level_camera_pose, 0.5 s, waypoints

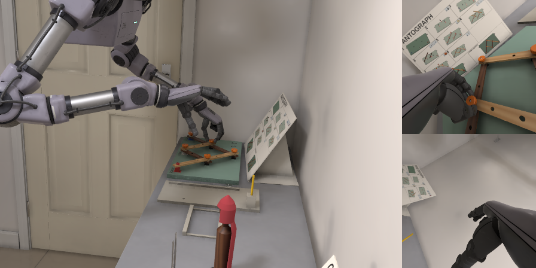R 43 344 1202, 71 71 0, 65 -64 41, 96, tips 15 -12 123, 26 105 124, 5 106 125, -16 106 122, -40 102 103. L 83 627 1849, 0 100 1, -99 0 17, 19, tips 15 -31 124, 22 -65 125, 5 -64 125, -12 -42 56, -28 -39 51. Base. Camera 690, 2 31 95, 100 -6 0
R511586550571571500565436541096t500500500i500500500m500500500r500500500l500500500 L521657712500600501401500517019t500500500i500500500m500500500r500500500l500500500 B500500500

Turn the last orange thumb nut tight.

R511586551 L521657713500600500444499583004t501479493i499511497m500510496l500499499
